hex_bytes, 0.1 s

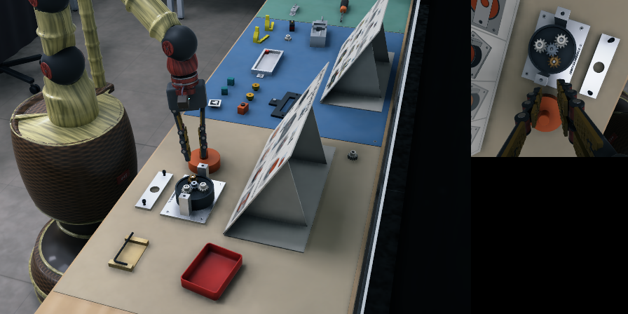R -119 833 1143, 7 99 -15, -100 7 -5, 26. Base. Camera 933, -1 60 80, 100 2 0

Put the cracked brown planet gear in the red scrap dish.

8A97FA8147C0799904CDA800800800
